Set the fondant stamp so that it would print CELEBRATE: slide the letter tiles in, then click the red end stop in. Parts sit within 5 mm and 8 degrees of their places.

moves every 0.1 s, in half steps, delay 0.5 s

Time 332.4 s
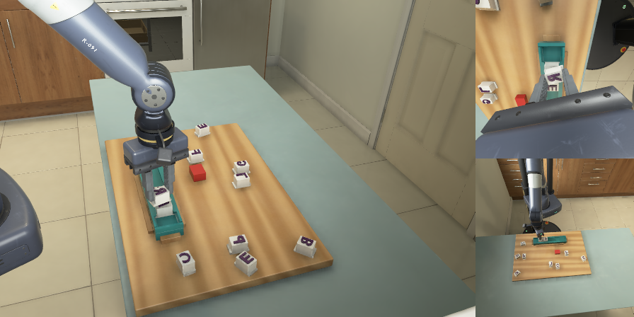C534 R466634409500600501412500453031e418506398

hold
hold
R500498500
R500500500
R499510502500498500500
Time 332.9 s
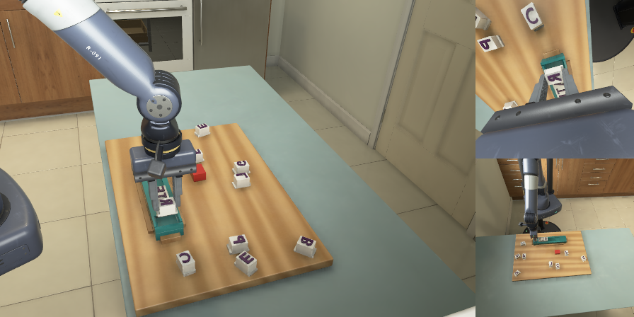C534 R468635405500600501406500466031e420507396

R498522501498498499500
R500528500
R500528500
R500524500
R498518501
R497510503
R496502507
R494502515
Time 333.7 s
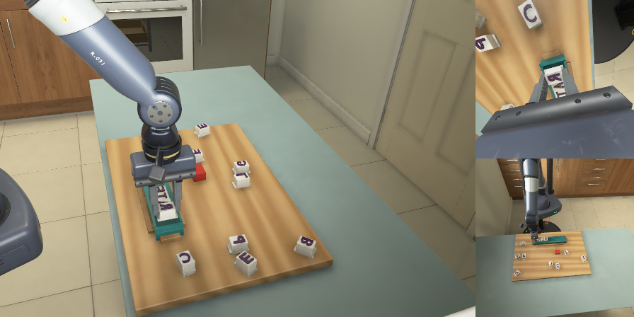C534 R468640406500600500406500465031e425510398

R490502520
R489500524
R489500524
R493500519
R494500513
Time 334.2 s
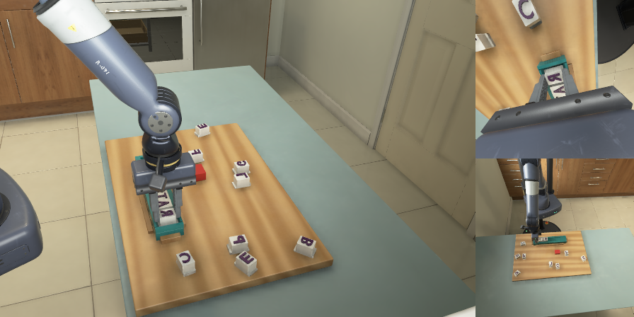C534 R468643407500600500406500466031e426511399

hold
hold
hold
R500500500500500500513
hold
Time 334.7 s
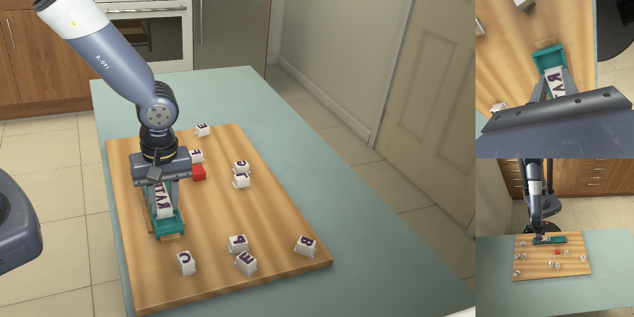C534 R465643413500600500406500465031e425510402

hold
hold
R500492500
R500484500
R505476497500494500500
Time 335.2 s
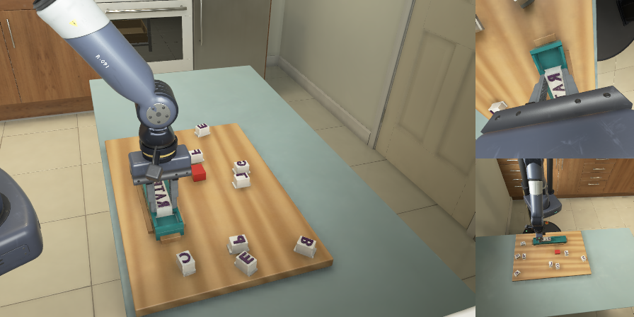C534 R465643413500600500406500465040e425510402

R514472494500486500500
R532478490500468500500
R554486484500448500500
R572494478499432502500
R584498475500422500500
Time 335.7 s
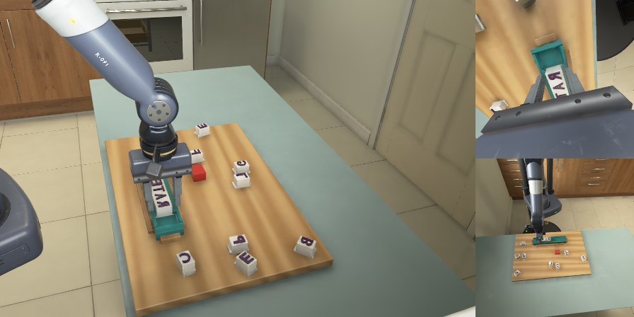C534 R465640413500600500406500465044e423509401

R588500474500416500500
R590500475500414500500
R589500477500414500500
R588498474501414498500
R588498474501416498500
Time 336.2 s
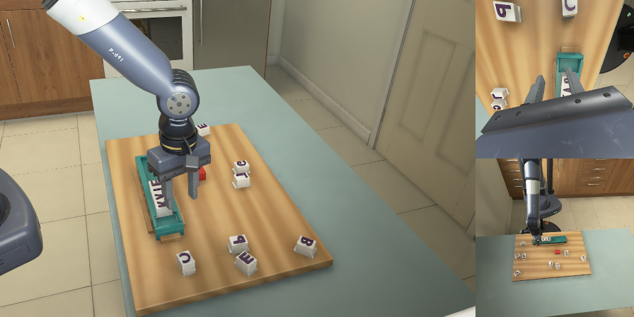C534 R479636409500600500431500427044e429512399

R588500474499416498500
R588500474499414498500
R587500476500414500500
R585504478500418500500
R577508478499426498500
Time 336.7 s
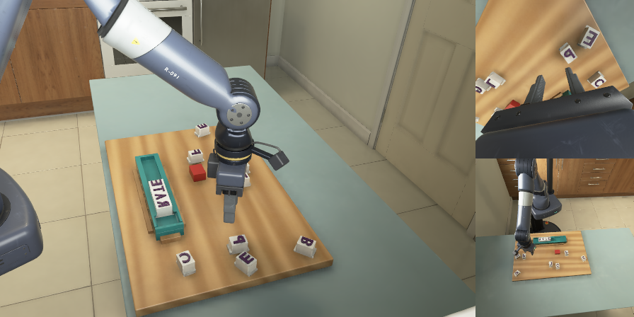C534 R505636403500600501506501400044e443523395

R561506482499440498500
R539504488501460498500
R521500493501478498500
R507498498
hold
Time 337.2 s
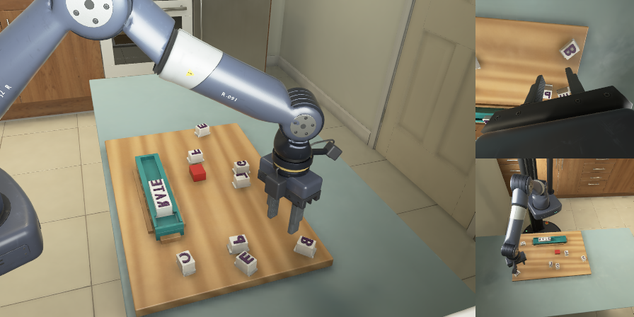C534 R529637396499600500576501435044e456539393

R498498501500500500500
hold
hold
hold
hold
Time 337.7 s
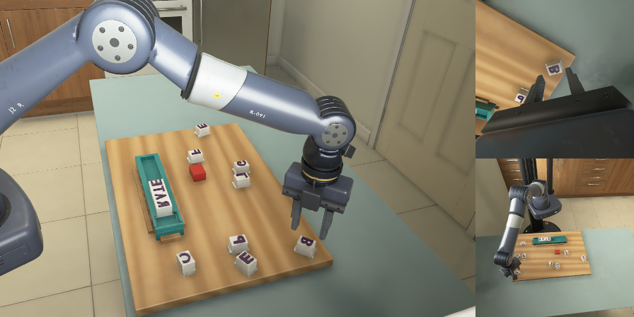C534 R537638394500600500590500457044e459545392

hold
R496498501
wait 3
R498506499
R498516499
R498532499
R498540499
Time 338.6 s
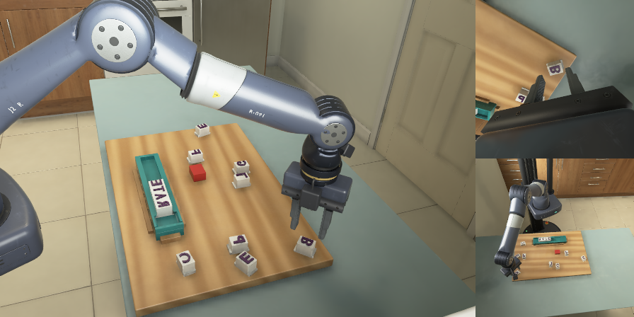C534 R537638394500600500590500457044e459545392

R498534499
R498520499500500500478
R498508499
R498502499
hold
hold
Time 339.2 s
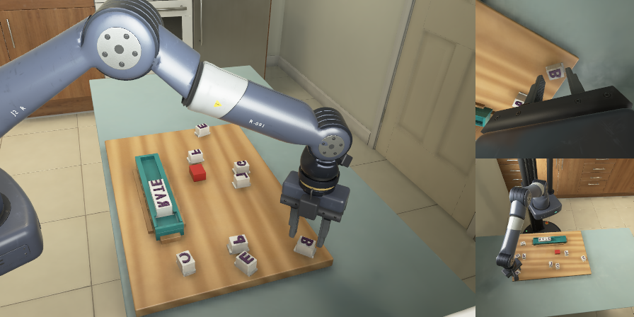C534 R536646394500600500590500457044e461549392

hold
R498496499
R498476499
R498452499501502498500
R489438501501510498500
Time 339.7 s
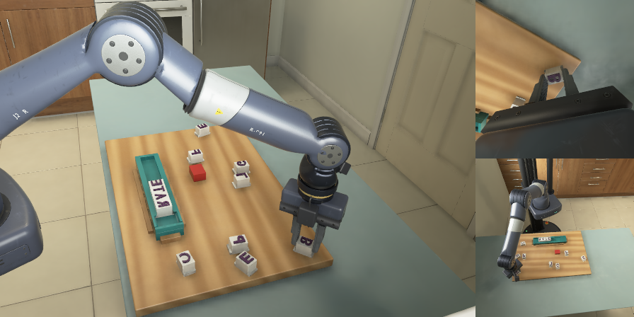C534 R537648394500600500590500457031e462550392

R474440503500522500500
R454456508499542502500
R437476512499562502500
R422490512500574500500
R413496514500582500500
R411498515500586500500
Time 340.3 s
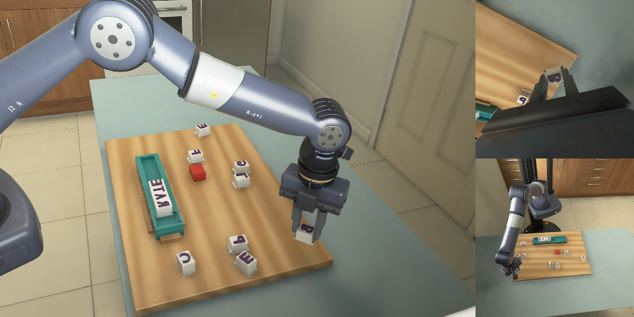C534 R534636395500600500586500449031e457541392

R413498515500586500500
R413498514502584501500
R411498513501586502500
R411500515499586502500
R413500515500584500500
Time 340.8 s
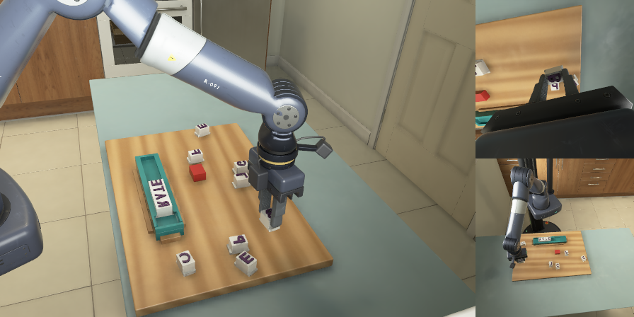C534 R513633398500600499532499405031e445525394

R413500514502584501500
R415500514502584501500
R420504513500580500500
R428506511499570502500
R450504507499550502500
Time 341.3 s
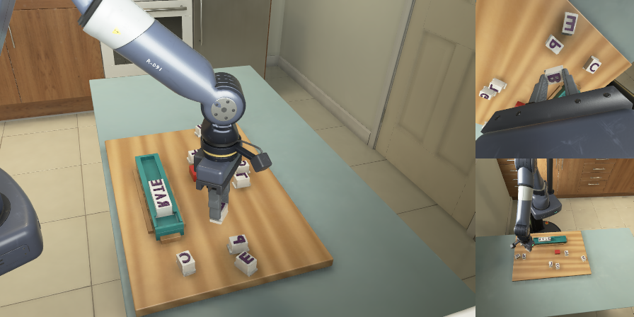C534 R489633402500600499453500412031e431513395

R472502505500530500500
R487500503502514501500
hold
R501500498500500500500
hold
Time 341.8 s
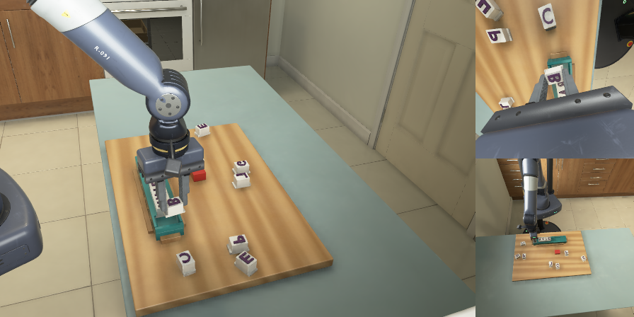C534 R469634405500600500408499460031e421507397

hold
hold
hold
hold
R500500500
hold
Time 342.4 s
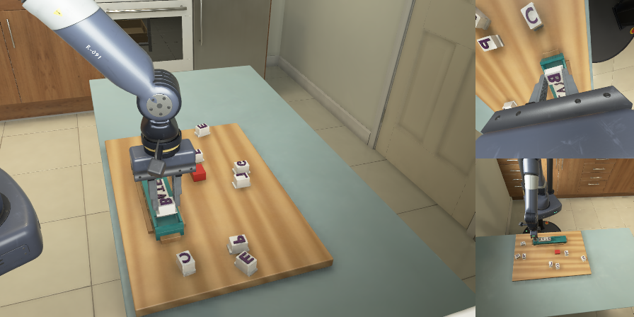C534 R468635406500600500406500466031e420507396

hold
R500510500
R500522500
R500530500
R498530499
R500526500
R500518500
R497508503
R496504507
R494504515
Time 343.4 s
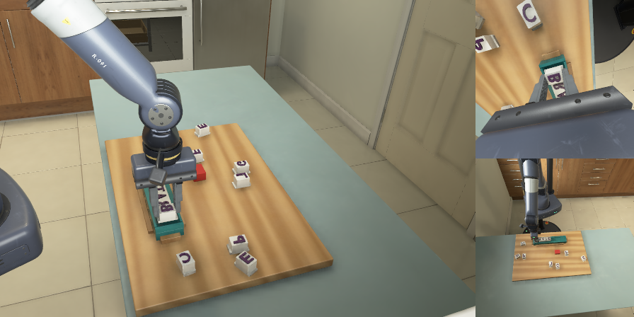C534 R468641406500600500406500466031e425510398

R490504520
R489502526
R489502526
R493502519
R494502513
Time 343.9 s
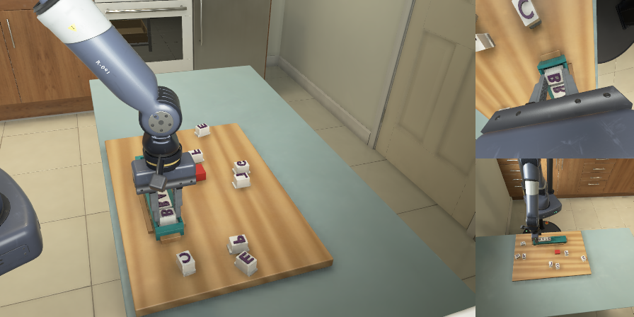C534 R468642407500600500406500466031e426511399

hold
hold
hold
R500500500
hold
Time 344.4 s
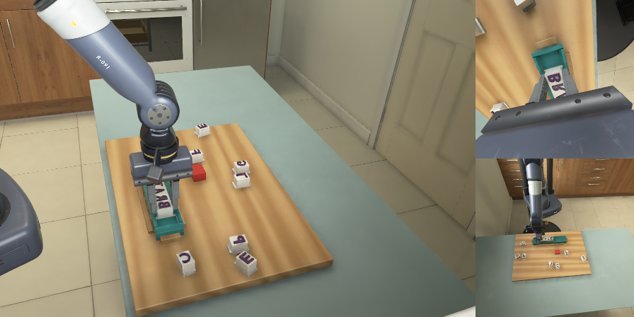C534 R466642413500600500406500466031e425510402

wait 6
R500500500500500500513
hold
hold
hold
R498496499
R498488499
R498480501
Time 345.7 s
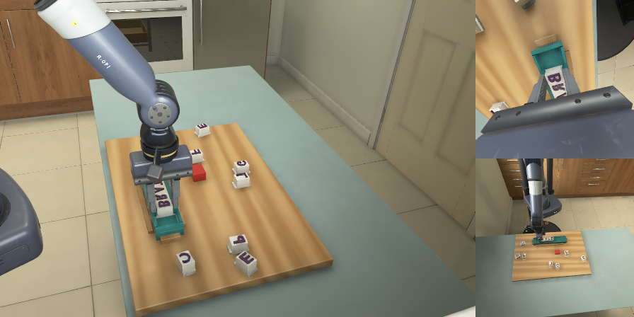C534 R466643413500600500406500466043e425511402

R501476513
R504476532501498498500
R509482558500494500500
R515490583500492500500
R516498600500492500500
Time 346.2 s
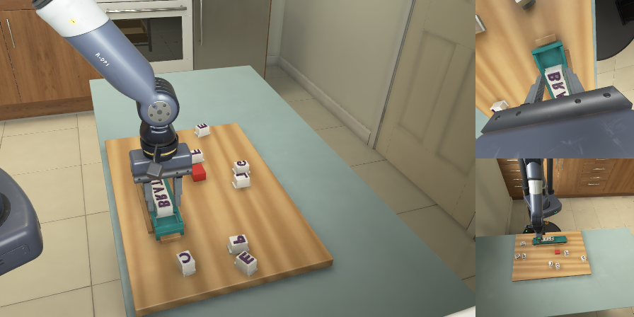C534 R465640413500600500406500466044e423509401

R515500610500490500500
R517500612502490501500
R517498612502490501500
R517498612502490501500
R517500612502490501500
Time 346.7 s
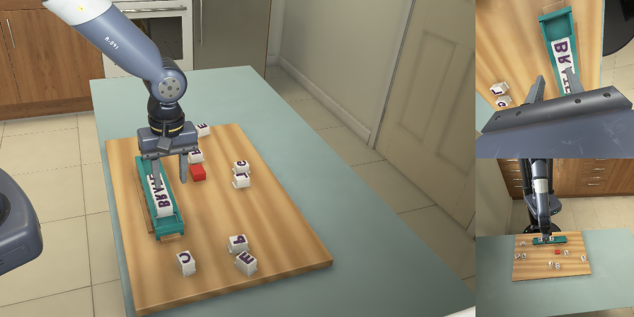C534 R468636431500600499408500461044e422510409

R519500611501490498500
R517500611501490498500
R517500611502490501500
R517502611502490501500
R516506600502490501500
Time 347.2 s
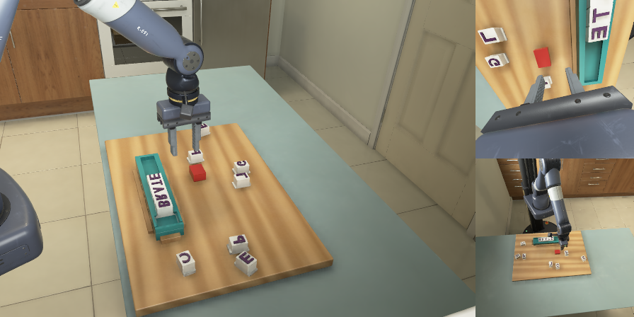C534 R473636463500600500412499452044e425519425

R512506584502492499500
R508504560502494499500
R505502535
R503500513
hold
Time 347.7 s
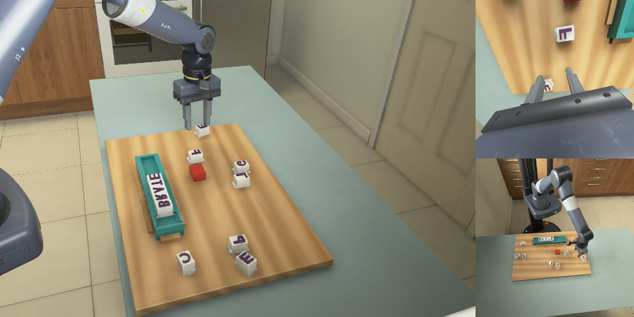C534 R478637493500600499417499444044e429533442

R501498498500500500500
hold
hold
R499500498
hold
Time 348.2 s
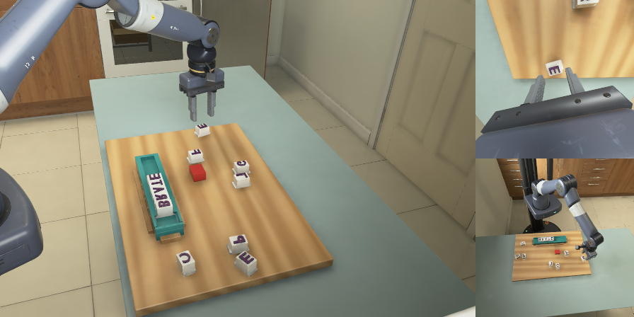C534 R479638503500600500419500442044e430539447

hold
R499498496
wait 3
R501506498
R501516498
R501530498
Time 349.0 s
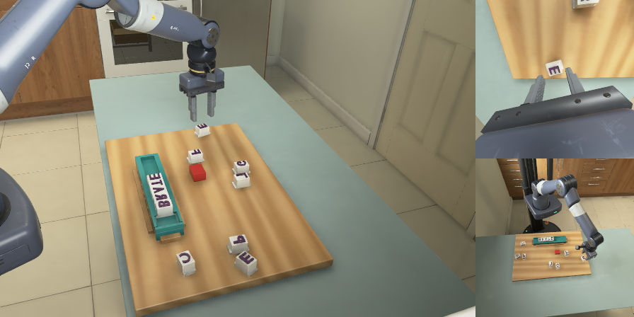C534 R479638502500600500419500442044e430539447

R499538498
R498532499
R498520499502500501478
R501508498
hold
hold
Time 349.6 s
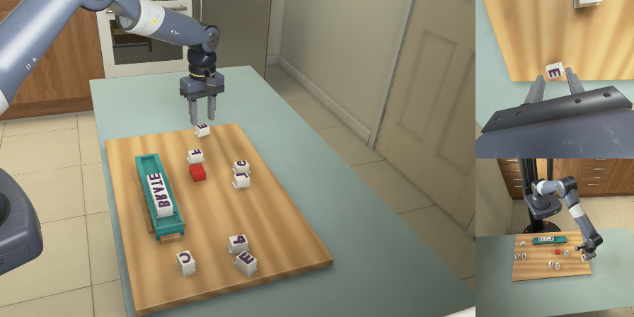C534 R479643502500600500419500442044e431542448

R499494498
R499476498
R499454498
R498440485
R497440466498502499500
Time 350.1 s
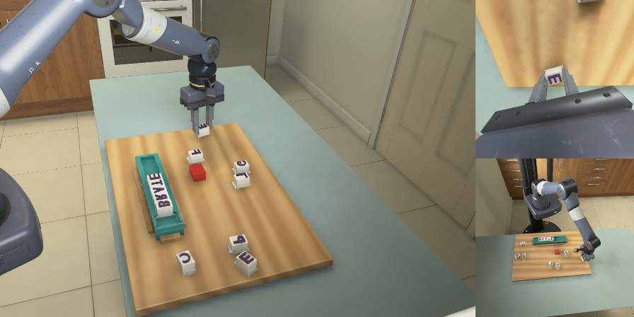C534 R479648502500600501419500442031e432543448

R493456436500506500500
R489476410500508500500
R487490391500508500500
R485496380499510502500
R484498375499510502500
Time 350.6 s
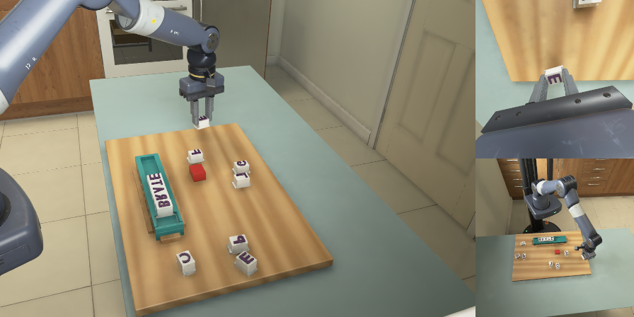C534 R479638500500600501419500442031e429536444

R484498377498510499500
R484498377498510499500
R486500378498510499500
R486500376498510499500
R485500374500510500500
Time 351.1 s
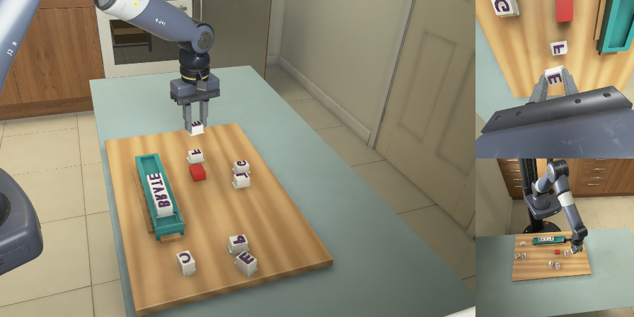C534 R476633473500600501414500449031e426520428

R484500375500510500500
R486502378498508501500
R487504389498508501500
R488504401498508499500
R490504429498506499500
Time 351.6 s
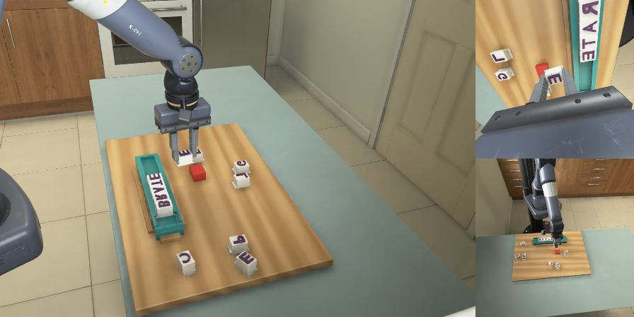C534 R472633439500600501410501457031e422511410

R496502455
R500502479
R500500494500502500500
hold
R499498502500500500500
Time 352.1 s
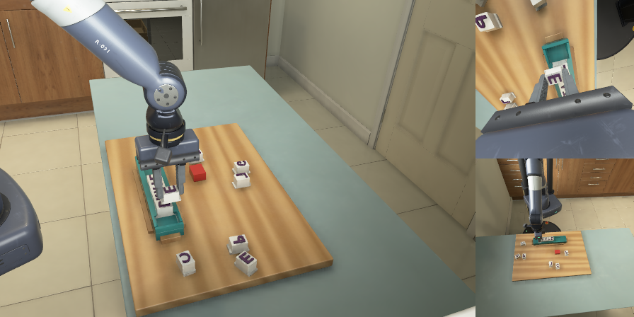C534 R468634409500600501406500465031e420507397

hold
R500500500
hold
hold
hold
